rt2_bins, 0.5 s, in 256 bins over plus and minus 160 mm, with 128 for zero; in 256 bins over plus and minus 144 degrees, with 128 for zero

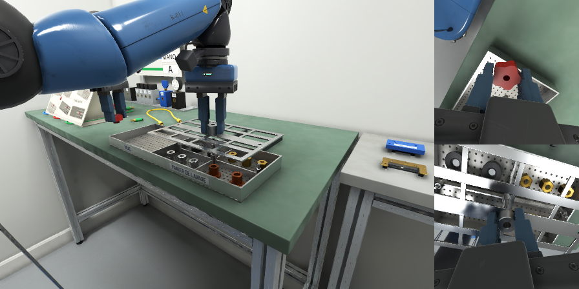R 464 -208 93, -1 0 -100, 43 -90 0, 23. L 417 119 82, 0 0 -100, 92 39 0, 36. Base. Camera 131 -497 224, 72 60 -36, 64 -77 -2

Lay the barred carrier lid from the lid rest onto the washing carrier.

0 129 129 124 128 128 128 255 128 128 128 128 128 128 186 128 128 128
